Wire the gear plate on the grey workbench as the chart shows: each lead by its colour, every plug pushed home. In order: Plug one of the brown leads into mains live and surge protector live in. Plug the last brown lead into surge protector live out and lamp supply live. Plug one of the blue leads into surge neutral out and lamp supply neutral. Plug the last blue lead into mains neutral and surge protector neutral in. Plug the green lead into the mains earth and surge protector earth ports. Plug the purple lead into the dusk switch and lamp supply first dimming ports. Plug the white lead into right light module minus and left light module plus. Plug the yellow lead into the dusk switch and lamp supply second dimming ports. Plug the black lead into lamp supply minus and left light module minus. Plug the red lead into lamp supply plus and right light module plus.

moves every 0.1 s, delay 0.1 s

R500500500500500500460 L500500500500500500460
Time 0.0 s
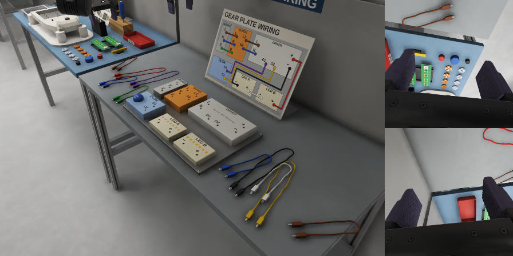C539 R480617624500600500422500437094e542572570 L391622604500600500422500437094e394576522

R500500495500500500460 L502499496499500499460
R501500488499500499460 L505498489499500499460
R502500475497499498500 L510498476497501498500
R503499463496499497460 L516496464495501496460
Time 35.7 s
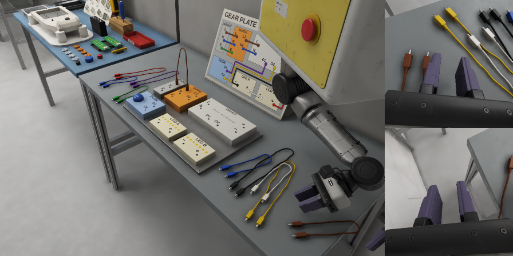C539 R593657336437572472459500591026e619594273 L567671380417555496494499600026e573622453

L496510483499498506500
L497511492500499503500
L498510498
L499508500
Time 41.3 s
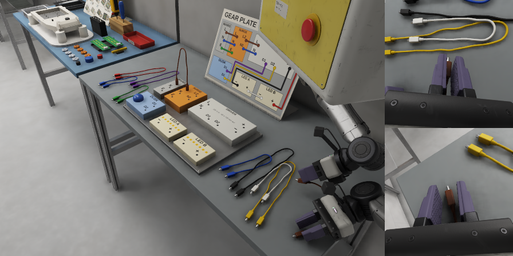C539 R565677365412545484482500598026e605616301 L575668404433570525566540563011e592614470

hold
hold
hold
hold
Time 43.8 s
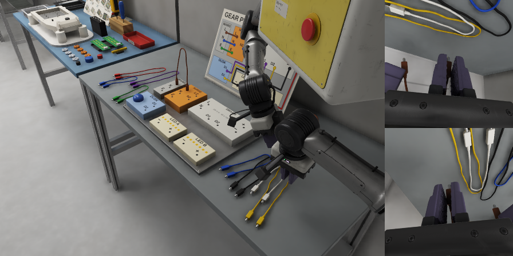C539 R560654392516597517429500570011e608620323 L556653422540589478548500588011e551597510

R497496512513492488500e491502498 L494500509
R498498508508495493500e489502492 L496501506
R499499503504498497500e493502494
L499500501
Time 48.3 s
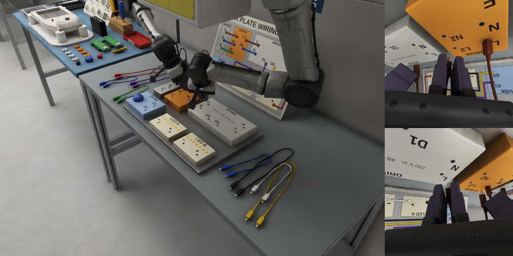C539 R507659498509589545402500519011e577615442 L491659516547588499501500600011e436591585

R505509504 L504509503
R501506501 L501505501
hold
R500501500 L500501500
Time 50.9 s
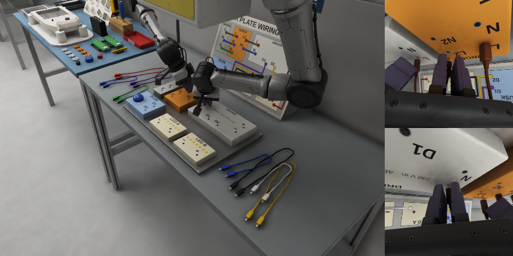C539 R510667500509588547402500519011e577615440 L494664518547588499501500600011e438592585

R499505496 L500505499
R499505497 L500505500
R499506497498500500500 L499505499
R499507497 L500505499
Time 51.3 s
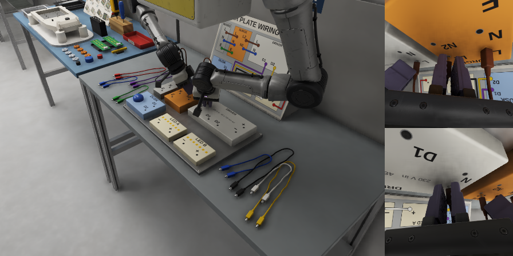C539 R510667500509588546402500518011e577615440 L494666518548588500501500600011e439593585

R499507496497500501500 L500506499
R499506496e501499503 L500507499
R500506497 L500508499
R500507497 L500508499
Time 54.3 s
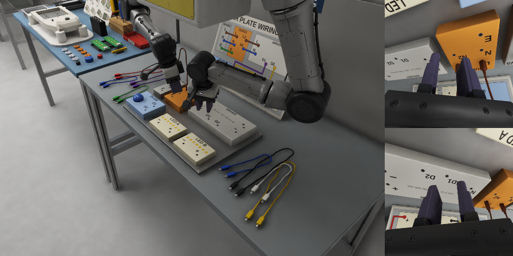C539 R506655471506598516408499539026e575616426 L479654503519598504479500598029e434598576

R497490461482516510500e496497468 L494491466494485521500
R498491463483515510500 L495491468493485519500
R499493468486512509500 L496493472493487516500
R499495478491509507500 L497495481495491511500e505509484
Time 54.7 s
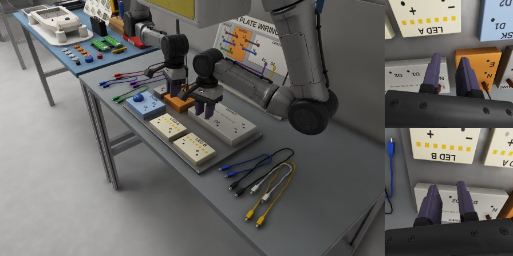C539 R505650454492599489420500559026e573615411 L477650488490599495457500591026e439610561

R499497488495506504500 L498497490497495507500
R500499496497502502500 L499499496
R499500499499500501500
hold
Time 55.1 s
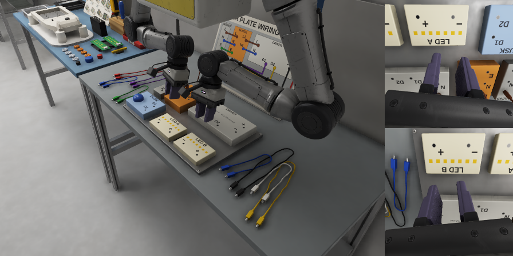C539 R505649449485597483424500565026e574613405 L476649484481598490452500588026e440612556

hold
R505500499499504501493
R511501498498509502500
R520501496497515503500 L501500500
R527500495496520505500
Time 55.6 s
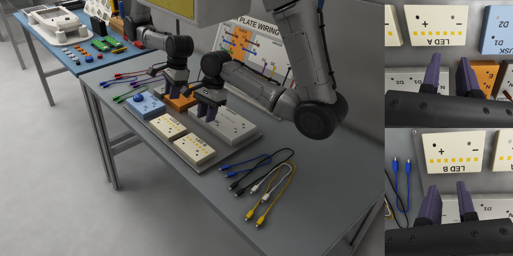C539 R507649449483597482428500570025e575611402 L476649484481598490452500588026e440612556

R531500494495524507500e524474470
R533501493496526507500e525469468
R534501492497526507500
R534501491497526508500
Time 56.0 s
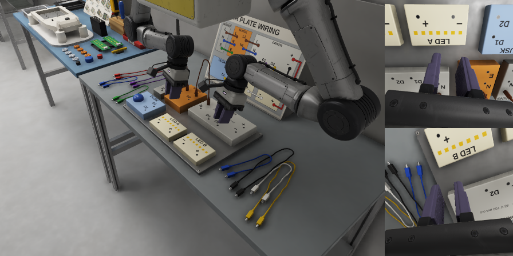C539 R520650446468594485457500590019e585601389 L476649484481598490452500588026e440612557

R533501492498526509500
R533501492499526508500
R533500491500526508500
R533502490501526509500
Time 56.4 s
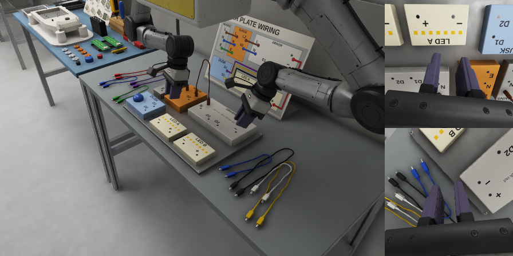C539 R535650443453588498496500600019e593584375 L476649484481598490452500588026e440612557

R532506490502525509500
R531512490503525508500
R530520490504526508500
R531526490504526507500
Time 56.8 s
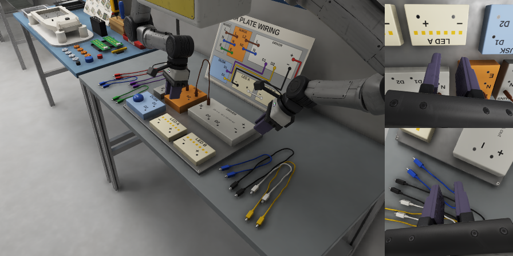C539 R549653439444581520534501594019e596568366 L476649484481598490452500588026e440612557

R530529491504525506500
R527528491505523505500e489506494
R520521493504518504500e486508493
R512513495502511503500
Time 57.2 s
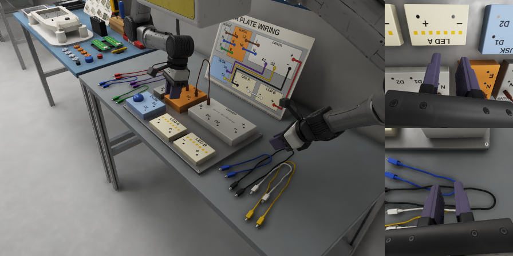C539 R562665435449573546567500575019e594567363 L476649484481598490452500588026e440612556

R506506499501505501500
hold
hold
hold
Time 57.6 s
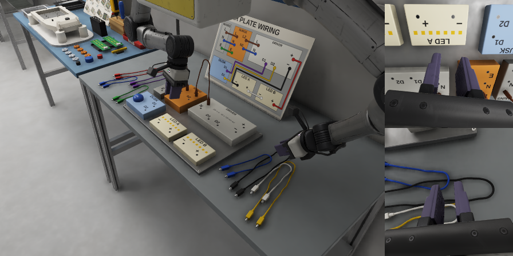C539 R566668433453571552574500567019e591569362 L476649484481598490452500588026e440612556

R496502503
R491505508501500500500
R485509514
R482512518
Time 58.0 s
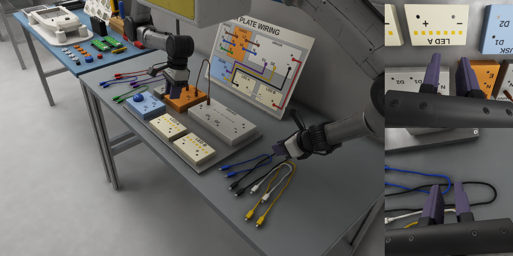C539 R563670436453571553574500567019e590571363 L476649484481598490452500588026e440612556

R484513517
R488513512
R493513506
R497511502
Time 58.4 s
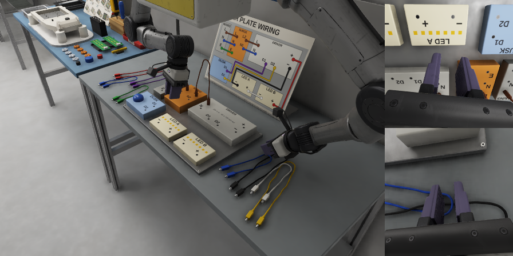C539 R557676442453571553574500567019e588579367 L476649484481598490452500588026e440612556

R500508500
R501505500
R500503500
hold
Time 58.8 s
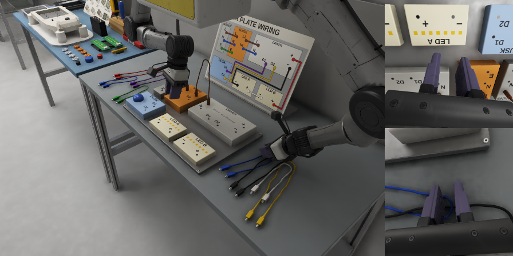C539 R557679442453571553574500567019e587582368 L476649484481598490452500588026e440612556

hold
R501500500500500500481
hold
R500500500
hold
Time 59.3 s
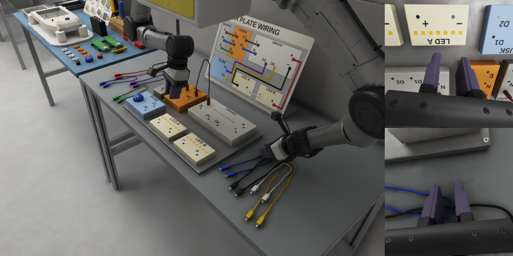C539 R557679442453571553574500567018e587582368 L476649484481598490452500588026e440612556

hold
hold
hold
hold
R500495499
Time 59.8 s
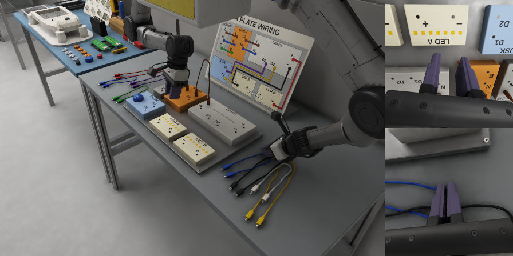C539 R557679442453571553574500567002e587582368 L476649484481598490452500588026e440612557

R499489499
R498482498
R497475497
R496468495500501501500
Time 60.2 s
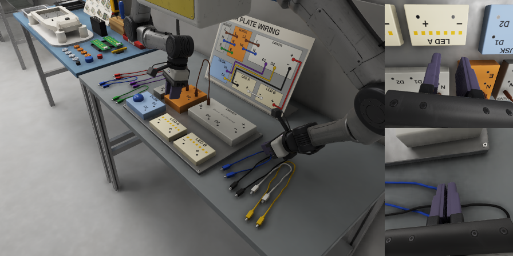C539 R556676442453571553574500567002e588579367 L476649484481598490452500588026e440612557

R495463494
R492463492
R491464492500501500500
R490466491
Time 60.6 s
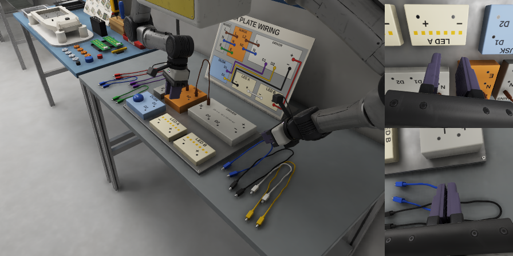C539 R554659439453571553575500566002e593566362 L476649484481598490452500588026e440612557

R489468489
R488470489
R488470489
R488470489
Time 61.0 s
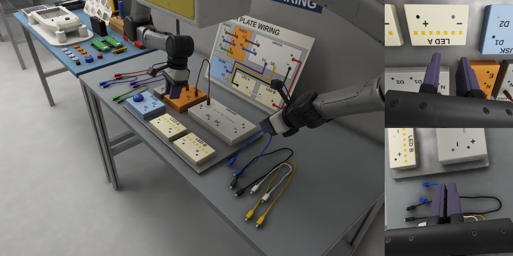C539 R549645434453571553575500566002e595553358 L476649484481598490452500588026e440612557

R489472489
R490476491500501500500
R492480493
R494486496
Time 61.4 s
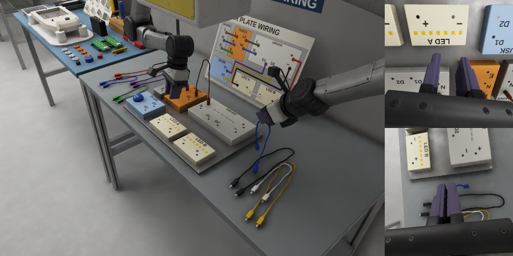C539 R545632429454571553576500565002e597541357 L476649484481598490452500588026e440612557

R496492497
hold
R499499500
hold
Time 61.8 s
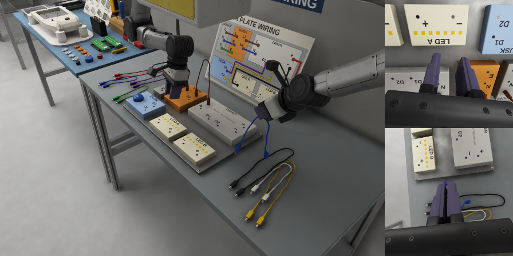C539 R543628428454571554576500565002e598537357 L476649484481598490452500588026e440612557

R500500500
hold
hold
hold
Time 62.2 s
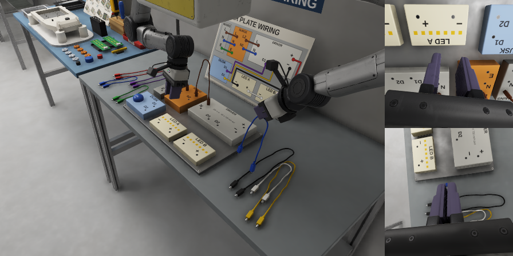C539 R543628428454571554576500565002e598537357 L476649484481598490452500588026e440612557

hold
hold
hold
hold
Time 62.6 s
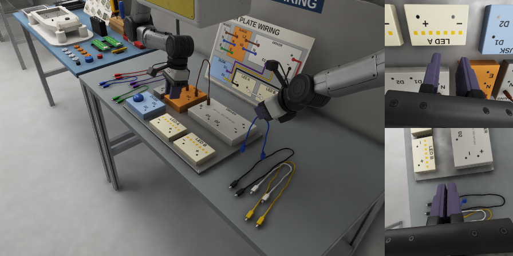C539 R543628428454571554576500565002e598537357 L476649484481598490452500588026e440612556

hold
hold
hold
hold
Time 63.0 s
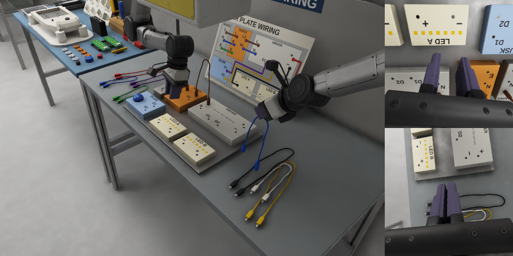C539 R543628428454571554576500565002e598537357 L476649484481598490452500588026e440612556

hold
hold
hold
hold
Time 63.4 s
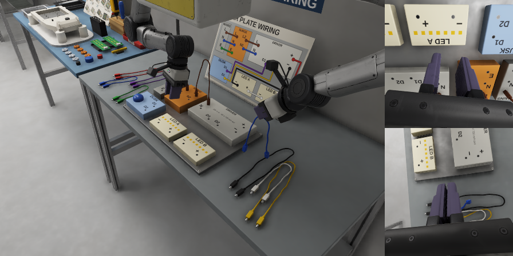C539 R543628428454571554576500565002e598537357 L476649484481598490452500588026e440612556

hold
hold
hold
hold
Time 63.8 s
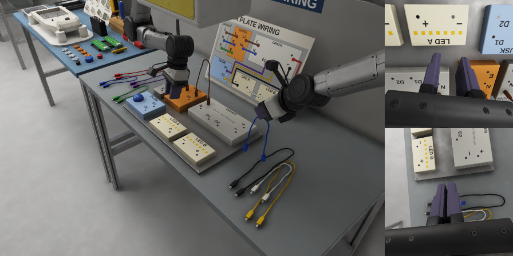C539 R543628428454571554576500565002e598537357 L476649484481598490452500588026e440612556

hold
hold
hold
hold
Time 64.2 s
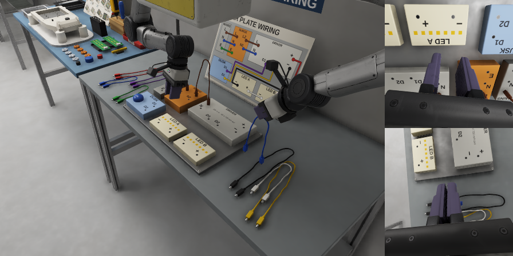C539 R543628428454571554576500565002e598537357 L476649484481598490452500588026e440612557

hold
hold
hold
hold
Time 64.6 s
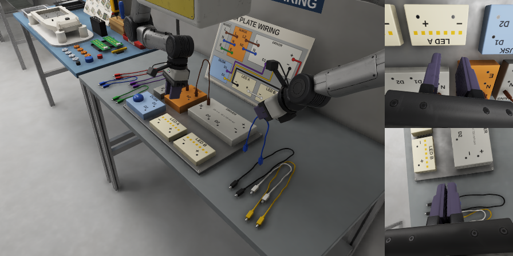C539 R543628428454571554576500565002e598537357 L476649484481598490452500588026e440612557

hold
hold
hold
hold
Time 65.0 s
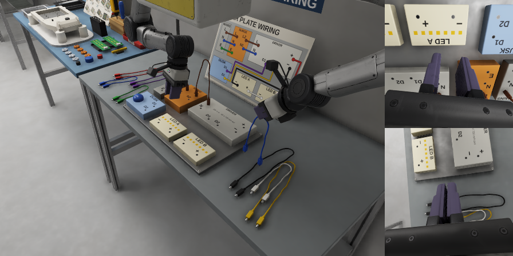C539 R543628428454571554576500565002e598537357 L476649484481598490452500588026e440612556

hold
hold
B500496500
B500486500
